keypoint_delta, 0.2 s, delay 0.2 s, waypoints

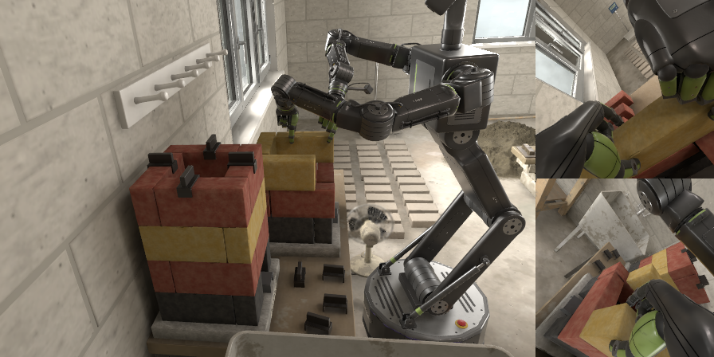R 180 488 1292, -28 96 1, -15 -3 -99, 32, tips 14 15 124, 14 78 125, 6 45 63, -10 43 56, -22 42 51. L 52 486 1308, -4 100 1, -13 0 -99, 30, tips 15 -18 124, 16 -81 125, 6 -45 63, -10 -43 56, -22 -42 51. Base. Camera 813, -3 44 90, 100 7 0

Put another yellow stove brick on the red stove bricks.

R499495501499501484504502513t502531492i504469492m500500501r500500500l501498501 L496496501505500513501500484t501469491i502529494m500500500r500501500l501501501 B500500500
